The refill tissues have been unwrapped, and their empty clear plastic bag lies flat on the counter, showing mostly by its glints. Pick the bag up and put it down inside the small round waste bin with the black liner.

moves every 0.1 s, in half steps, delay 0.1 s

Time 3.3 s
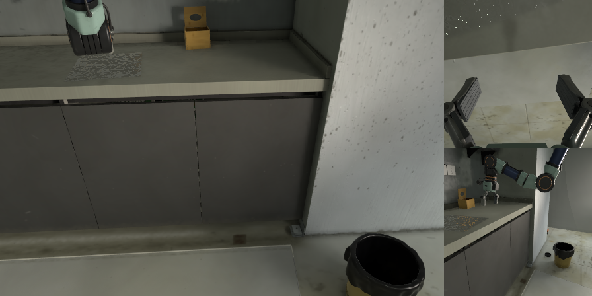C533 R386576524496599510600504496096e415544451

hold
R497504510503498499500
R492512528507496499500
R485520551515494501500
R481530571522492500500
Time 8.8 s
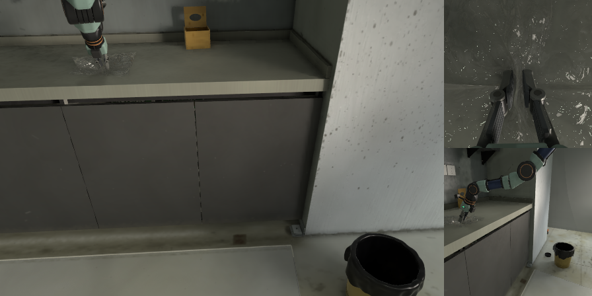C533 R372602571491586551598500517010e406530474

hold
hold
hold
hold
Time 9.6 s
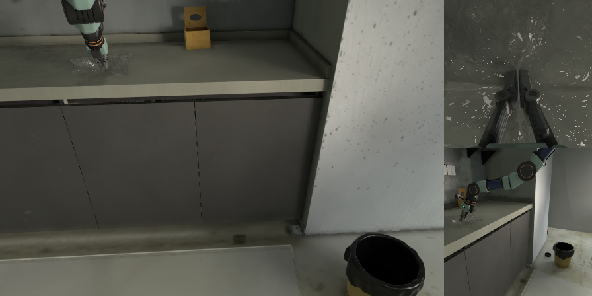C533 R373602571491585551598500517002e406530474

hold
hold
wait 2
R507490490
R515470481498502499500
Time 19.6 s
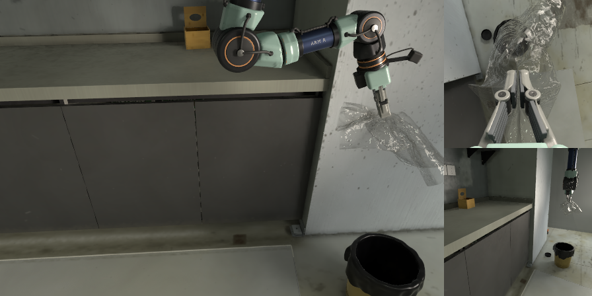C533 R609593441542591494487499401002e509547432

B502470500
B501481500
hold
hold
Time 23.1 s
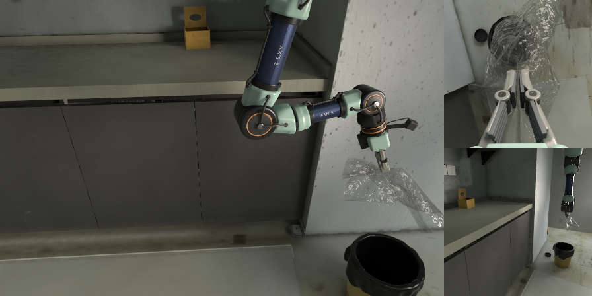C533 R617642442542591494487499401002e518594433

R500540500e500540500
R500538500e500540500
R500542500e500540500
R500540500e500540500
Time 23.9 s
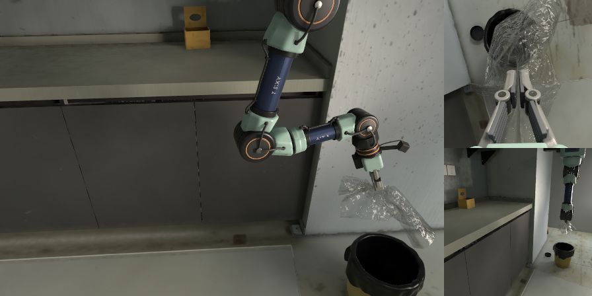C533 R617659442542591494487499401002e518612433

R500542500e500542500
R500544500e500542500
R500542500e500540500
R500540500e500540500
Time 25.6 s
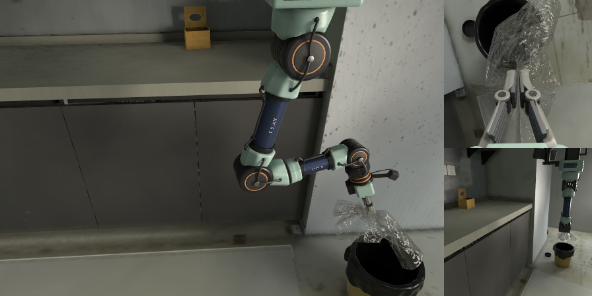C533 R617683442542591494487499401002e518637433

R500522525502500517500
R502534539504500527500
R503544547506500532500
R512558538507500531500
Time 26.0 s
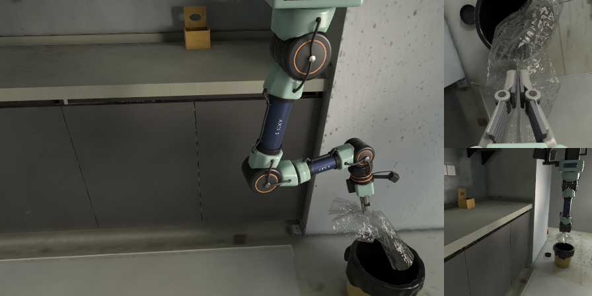C533 R617690450525597496487499401002e529639433

R525568522505500525500
R535572502502500517500
R544570489502500510500
R550560481502500501500
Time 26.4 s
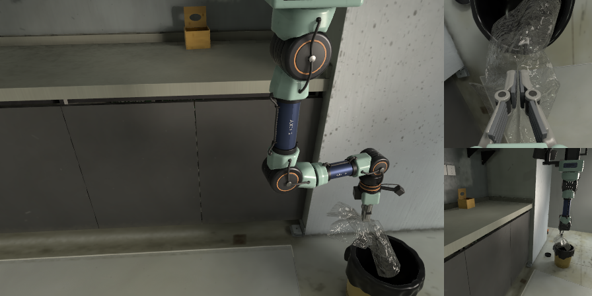C533 R625705452511599498487500401002e543640437

R559554477499500493500
R568548474499500488500
R572542475498500486500
R574540475498500483500
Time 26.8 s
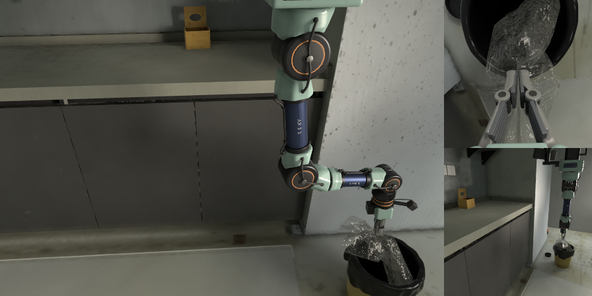C533 R639716447517599498487500401002e555639438

R571542476497500480500
R564550482495500475500
R557556487494500472500
R532558494497500476500
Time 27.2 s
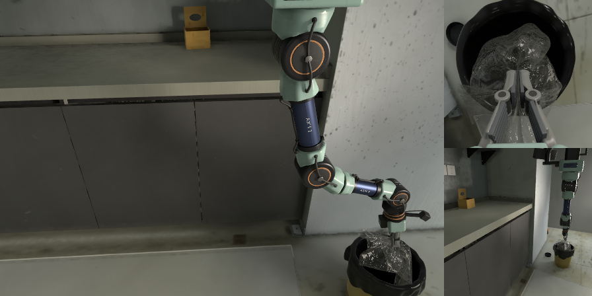C533 R653727443532595495487499401002e567637439

R510556503499500481500
R493556505498500486500
R486554506498500490500
R486546506
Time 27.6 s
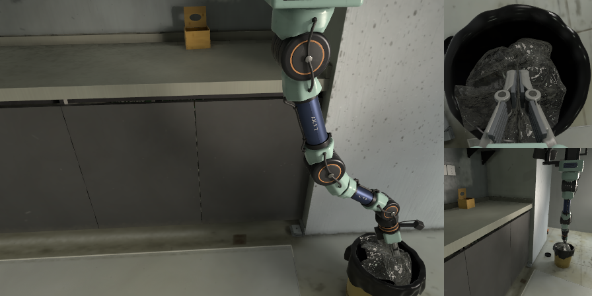C533 R653739444541591494486500401002e573635440

R490536506500498496500
R494518503
hold
hold
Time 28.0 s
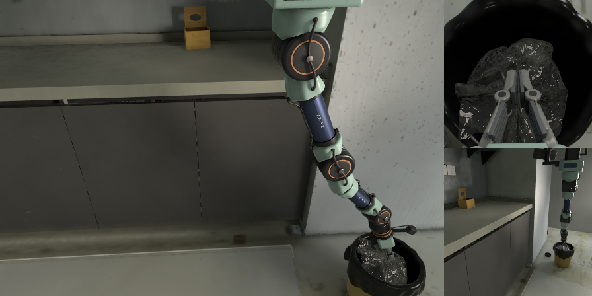C533 R651744444543590495487500401002e578633441

hold
R502500501
hold
hold
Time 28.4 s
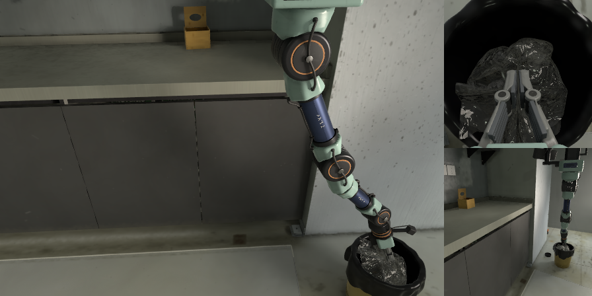C533 R651744445543590495487500401002e578633441

hold
hold
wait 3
R506496489500502500500
R511494479
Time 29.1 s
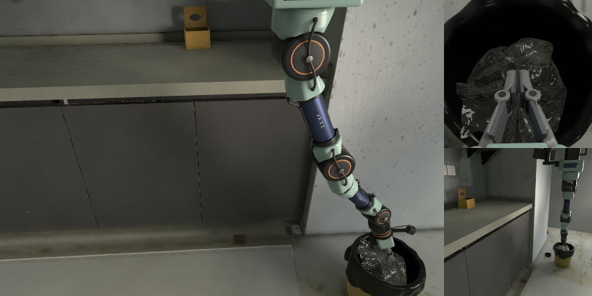C533 R652744444542590494487500401002e578633441

R517492468499504497500
R519492465499506497500
R515492472499504497500
R512494481
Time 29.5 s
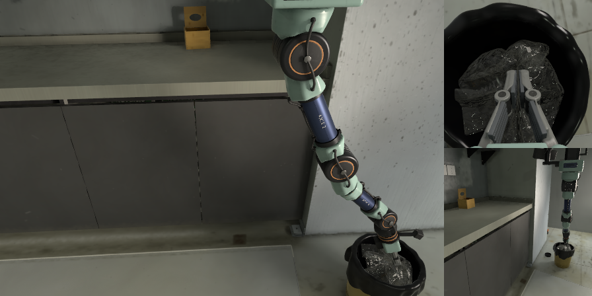C533 R655742437544590493484500401002e580632439

R506496489
hold
hold
hold
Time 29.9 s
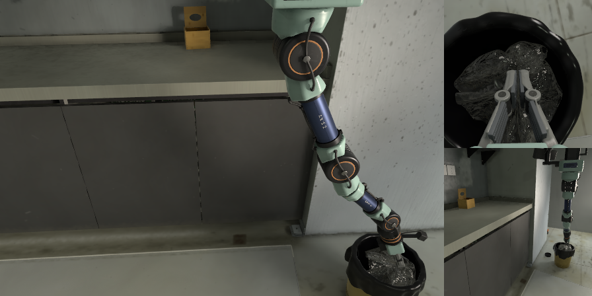C533 R656742436544590493484500401002e580632438

hold
hold
hold
hold
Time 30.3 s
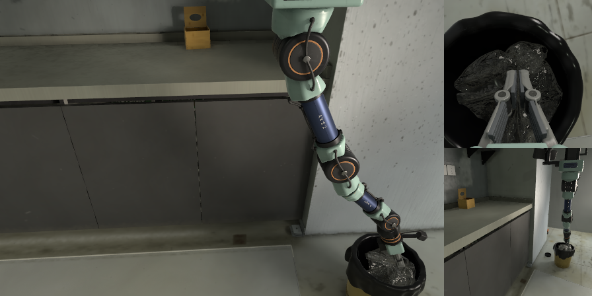C533 R656742436544589493484500401002e580632438

hold
hold
hold
hold
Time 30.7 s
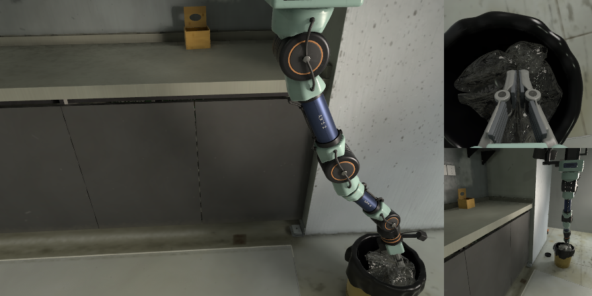C533 R656742436544589493484500401002e580632438

hold
R500500500500502500540
R500500500500502500540
R500500500500500500540
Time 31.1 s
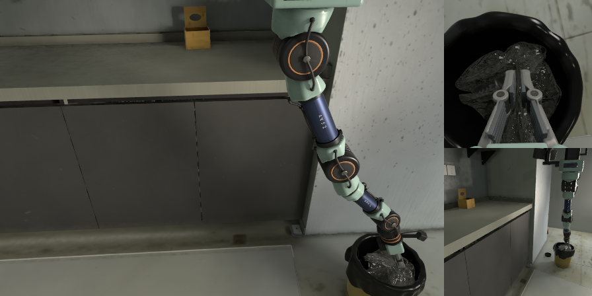C533 R656742436544589492483500401016e580632438

R500500500500500500540
R500500500500500500538
hold
hold
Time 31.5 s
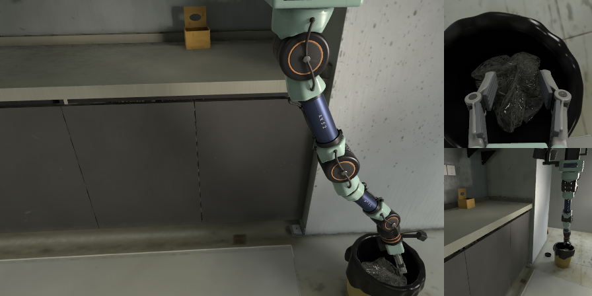C533 R656742436544589492483500401067e580632438

hold
R496496503
R490486506
R480472512499498497500
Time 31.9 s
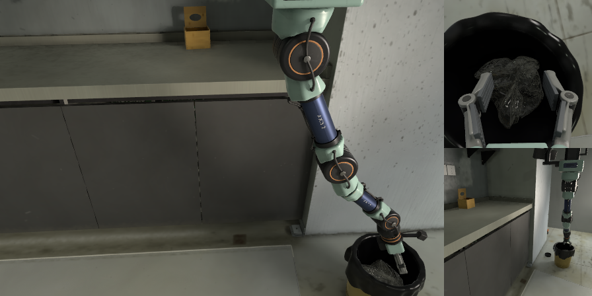C533 R655740436544590492483500401066e576634438

R470460518
R463448523499498497500
R458436528500498496500
R455430530500498496500
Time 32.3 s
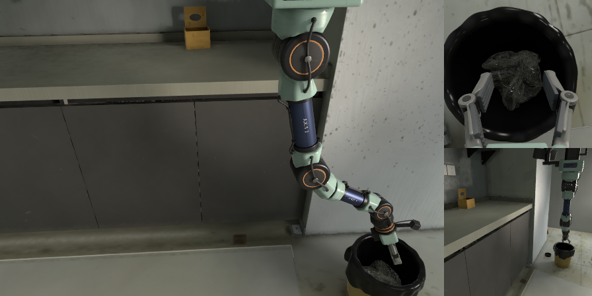C533 R648729441546588493485500401066e555640438

R453434530500498496500
R460438529500498496500
R467448524499498497500
R476460517499498497500
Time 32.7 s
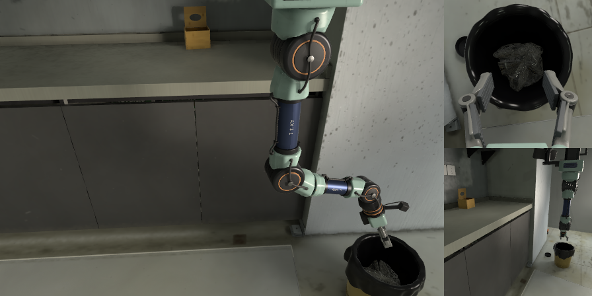C533 R639716447549587493486500401066e540640436

R483474511
R489484508
hold
hold
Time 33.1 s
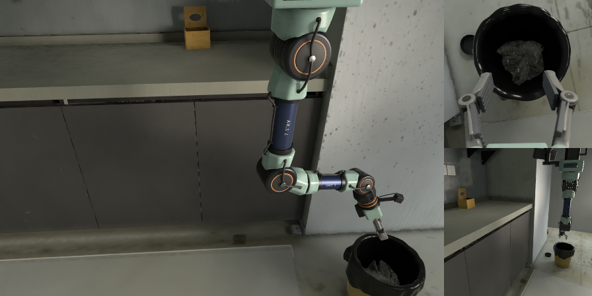C533 R636712449549587493486500401066e536640435

hold
hold
hold
hold
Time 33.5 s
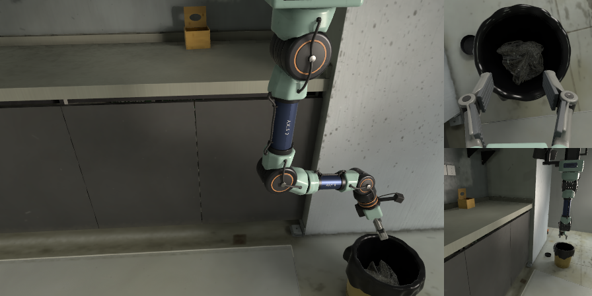C533 R636712449549587493486500401066e536640435

hold
hold
hold
hold
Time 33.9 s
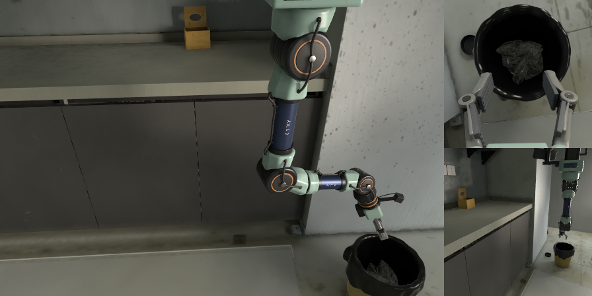C533 R636712449549587493486500401066e536640435

hold
hold
hold
hold
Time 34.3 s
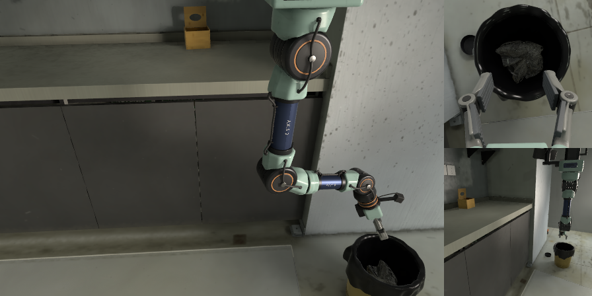C533 R636712449549587493487500401066e536640435

hold
hold
hold
hold
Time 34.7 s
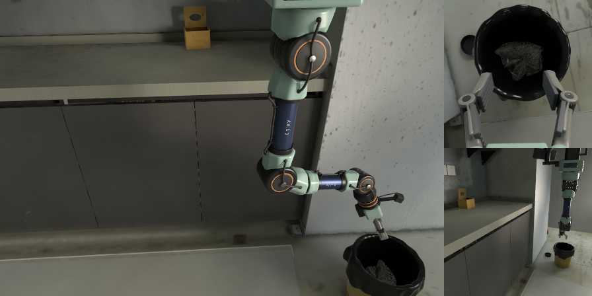C533 R636712449549587493486500401066e536640435

hold
hold
hold
hold
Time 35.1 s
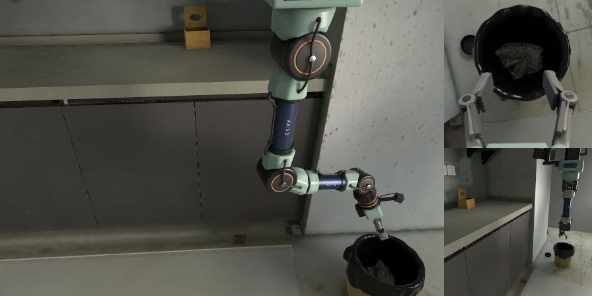C533 R636712449549587493486500401066e536640435

hold
hold
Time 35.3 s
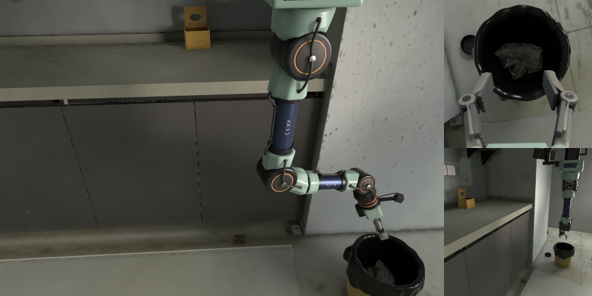C533 R636712449549587493487500401066e536640435

hold
hold
hold
hold
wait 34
done
